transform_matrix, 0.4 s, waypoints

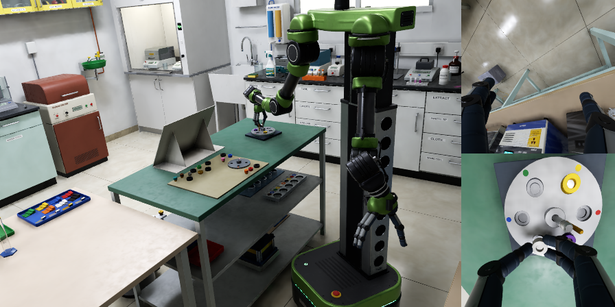R 41 -807 60, 0 0 -100, 94 34 0, 13, tips 0 -15 145, 12 15 146, -12 15 146. L 372 634 127, 25 28 -93, -95 23 -19, 126, tips 0 75 145, 12 -74 147, -12 -74 147. Base. Camera 1110 1389 848, -33 -87 -37, -92 39 -9
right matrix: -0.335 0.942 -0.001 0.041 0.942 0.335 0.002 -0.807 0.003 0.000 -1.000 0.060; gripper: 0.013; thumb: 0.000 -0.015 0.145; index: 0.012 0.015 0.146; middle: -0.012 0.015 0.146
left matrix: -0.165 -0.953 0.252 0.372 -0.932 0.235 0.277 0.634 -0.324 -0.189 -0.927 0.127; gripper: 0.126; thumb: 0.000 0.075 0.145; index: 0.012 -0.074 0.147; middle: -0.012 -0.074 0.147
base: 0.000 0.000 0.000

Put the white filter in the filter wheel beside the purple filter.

right matrix: -0.335 0.942 -0.001 0.041 0.942 0.335 0.003 -0.807 0.003 0.000 -1.000 0.052; gripper: 0.000; thumb: 0.000 -0.007 0.142; index: 0.012 0.008 0.143; middle: -0.012 0.008 0.143
left matrix: -0.165 -0.953 0.253 0.372 -0.932 0.234 0.276 0.634 -0.322 -0.190 -0.927 0.127
